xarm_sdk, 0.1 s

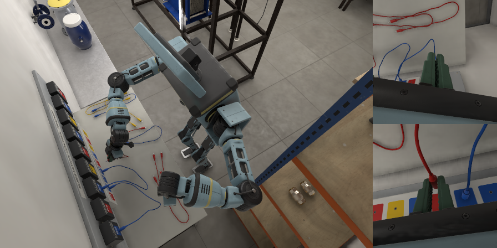R 612 -8 924, 54 0 -84, -1 100 0, 11. L 428 382 1140, 7 -4 -100, 43 91 -1, 3. Base. Camera 452 580 2128, -24 -41 -88, -86 51 -1
right.set_servo_cartesian([612.1, -8.1, 924.0, -179.9, 32.6, -179.5])
right.set_gripper_position(86)
left.set_servo_cartesian([428.1, 382.1, 1139.6, -179.7, 4.3, 154.8])
left.set_gripper_position(21)
base.move(0.0, 0.0, 0.0)

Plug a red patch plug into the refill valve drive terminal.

right.set_servo_cartesian([614.3, -8.3, 926.8, -179.7, 33.1, -179.6])
right.set_gripper_position(0)
left.set_servo_cartesian([428.2, 382.2, 1139.8, -179.7, 4.3, 154.9])
left.set_gripper_position(49)
